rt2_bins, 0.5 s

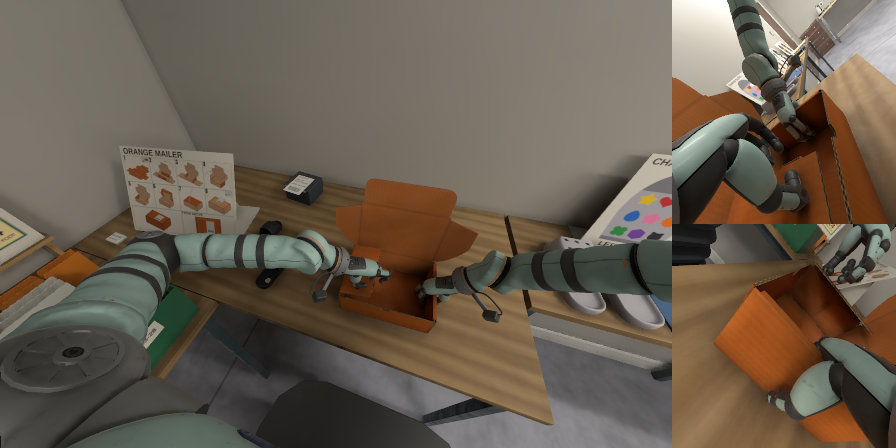R 447 -100 834, 0 0 -100, -2 100 0, 3, tips 13 31 103, 18 46 104, 3 48 103. L 403 49 918, 13 -28 -95, -40 86 -31, 16, tips 15 -21 88, 14 -62 92, 5 -36 62. Base. Camera 109 28 1425, 65 25 -71, 33 -94 -3

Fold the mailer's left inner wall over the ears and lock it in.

0 128 128 128 128 128 128 254 128 128 128 128 128 128 128 128 128 151 151 149 129 128 63 190 127 130 129 128 128 128 128 128 128 128 128 128
